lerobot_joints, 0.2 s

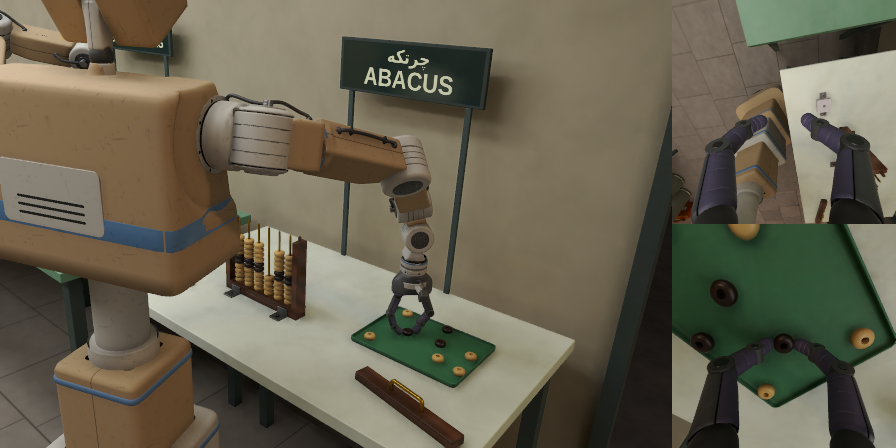R joints 77 38 -124 54 -48 14 -5, 424 -451 21, 0 0 -100, -48 88 0, 23, tips 0 -20 147, 0 19 147. L joints 124 46 -121 114 -75 18 -52, 358 328 284, 0 0 -100, 89 -45 0, 39, tips 0 28 146, 0 -28 147. Torso joints 587. Base. Camera -742 -667 712, 88 31 -35, 34 -94 4
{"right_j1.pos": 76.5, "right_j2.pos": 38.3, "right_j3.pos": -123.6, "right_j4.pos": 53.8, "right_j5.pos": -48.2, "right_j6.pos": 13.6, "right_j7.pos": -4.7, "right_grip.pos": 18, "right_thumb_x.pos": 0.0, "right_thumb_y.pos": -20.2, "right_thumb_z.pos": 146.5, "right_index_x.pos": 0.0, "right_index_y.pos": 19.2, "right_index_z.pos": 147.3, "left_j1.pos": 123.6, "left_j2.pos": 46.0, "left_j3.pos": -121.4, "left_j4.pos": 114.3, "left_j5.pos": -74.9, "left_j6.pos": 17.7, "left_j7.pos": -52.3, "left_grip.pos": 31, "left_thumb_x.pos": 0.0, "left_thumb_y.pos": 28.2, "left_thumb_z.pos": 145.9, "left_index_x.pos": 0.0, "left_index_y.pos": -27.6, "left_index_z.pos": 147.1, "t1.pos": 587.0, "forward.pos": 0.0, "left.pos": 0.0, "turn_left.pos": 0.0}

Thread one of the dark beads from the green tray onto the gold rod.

{"right_j1.pos": 76.6, "right_j2.pos": 38.3, "right_j3.pos": -123.6, "right_j4.pos": 53.9, "right_j5.pos": -48.3, "right_j6.pos": 13.5, "right_j7.pos": -4.7, "right_grip.pos": 6, "right_thumb_x.pos": 0.0, "right_thumb_y.pos": -17.2, "right_thumb_z.pos": 145.5, "right_index_x.pos": 0.0, "right_index_y.pos": 13.2, "right_index_z.pos": 145.3, "left_j1.pos": 123.6, "left_j2.pos": 46.0, "left_j3.pos": -121.4, "left_j4.pos": 114.1, "left_j5.pos": -74.8, "left_j6.pos": 17.8, "left_j7.pos": -52.4, "left_grip.pos": 31, "left_thumb_x.pos": 0.0, "left_thumb_y.pos": 27.5, "left_thumb_z.pos": 146.0, "left_index_x.pos": 0.0, "left_index_y.pos": -27.7, "left_index_z.pos": 147.0, "t1.pos": 586.9, "forward.pos": 0.0, "left.pos": 0.0, "turn_left.pos": 0.0}
